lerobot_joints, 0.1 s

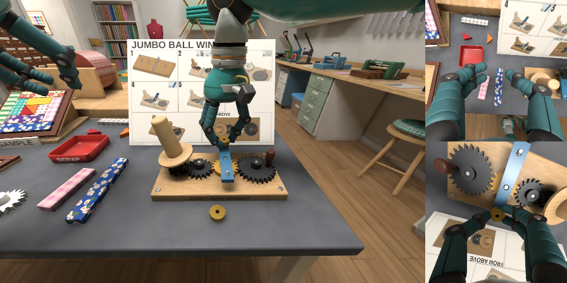R joints 85 31 -71 81 80 -87 -45, 495 -27 73, 1 -1 -100, -37 93 -1, 16, tips 0 -17 145, 12 16 147, -12 16 146. L joints 49 66 -26 137 -127 97 -24, 449 246 204, 58 1 -81, 2 -100 1, 31, tips 0 24 145, 12 -24 147, -12 -24 147. Torso joints 477. Base. Head 0 32. Camera 198 0 251, 85 0 -53, 0 -100 0
{"right_j1.pos": 85.2, "right_j2.pos": 30.5, "right_j3.pos": -71.4, "right_j4.pos": 80.7, "right_j5.pos": 79.9, "right_j6.pos": -86.9, "right_j7.pos": -44.6, "right_grip.pos": 13, "right_thumb_x.pos": 0.0, "right_thumb_y.pos": -17.0, "right_thumb_z.pos": 145.4, "right_index_x.pos": 11.5, "right_index_y.pos": 16.4, "right_index_z.pos": 146.6, "right_middle_x.pos": -11.5, "right_middle_y.pos": 16.4, "right_middle_z.pos": 146.3, "left_j1.pos": 48.5, "left_j2.pos": 66.1, "left_j3.pos": -25.8, "left_j4.pos": 136.6, "left_j5.pos": -126.8, "left_j6.pos": 96.8, "left_j7.pos": -24.1, "left_grip.pos": 25, "left_thumb_x.pos": 0.0, "left_thumb_y.pos": 24.4, "left_thumb_z.pos": 145.4, "left_index_x.pos": 11.5, "left_index_y.pos": -23.7, "left_index_z.pos": 146.7, "left_middle_x.pos": -11.5, "left_middle_y.pos": -23.7, "left_middle_z.pos": 146.7, "t1.pos": 476.6, "forward.pos": 0.0, "left.pos": 0.0, "turn_left.pos": 0.0, "pan.pos": 0.1, "tilt.pos": 32.2}

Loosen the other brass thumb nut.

{"right_j1.pos": 85.8, "right_j2.pos": 30.6, "right_j3.pos": -72.2, "right_j4.pos": 80.2, "right_j5.pos": 80.9, "right_j6.pos": -86.3, "right_j7.pos": -75.2, "right_grip.pos": 1, "right_thumb_x.pos": 0.0, "right_thumb_y.pos": -7.9, "right_thumb_z.pos": 142.0, "right_index_x.pos": 11.5, "right_index_y.pos": 7.4, "right_index_z.pos": 143.5, "right_middle_x.pos": -11.5, "right_middle_y.pos": 8.6, "right_middle_z.pos": 144.0, "left_j1.pos": 48.6, "left_j2.pos": 66.0, "left_j3.pos": -25.8, "left_j4.pos": 136.7, "left_j5.pos": -126.8, "left_j6.pos": 96.9, "left_j7.pos": -24.1, "left_grip.pos": 25, "left_thumb_x.pos": 0.0, "left_thumb_y.pos": 24.7, "left_thumb_z.pos": 145.5, "left_index_x.pos": 11.5, "left_index_y.pos": -24.1, "left_index_z.pos": 146.8, "left_middle_x.pos": -11.5, "left_middle_y.pos": -24.1, "left_middle_z.pos": 146.8, "t1.pos": 476.5, "forward.pos": 0.0, "left.pos": -0.1, "turn_left.pos": 0.0, "pan.pos": 0.1, "tilt.pos": 32.2}
